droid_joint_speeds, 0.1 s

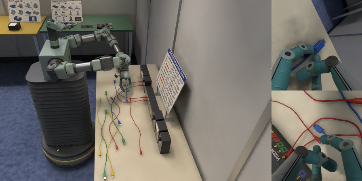R joints 105 12 -119 84 -129 122 113, 544 -183 83, 2 -57 -82, -2 82 -57, 24, tips 0 28 103, 13 8 147, -14 8 147. L joints 99 19 -126 87 -137 121 116, 532 274 21, -2 68 -73, -2 73 68, 23, tips 0 -29 102, 13 -7 146, -13 -8 147. Torso joints 295. Base. Camera 402 -1555 1127, 12 79 -60, 99 -13 4

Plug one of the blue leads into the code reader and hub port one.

[0.00, 0.00, 0.00, -0.01, 0.00, 0.00, 0.00, 0.83, 0.000, 0.000, 0.000, 0.000, 0.000, 0.000, 0.000, 0.000, 0.000, -0.03, 0.02, -0.01, -0.02, -0.02, -0.03, 0.00, 0.84, 0.000, 0.000, 0.000, 0.000, 0.000, 0.000, 0.000, 0.000, 0.000, 0.000, 0.000, 0.000, 0.00]
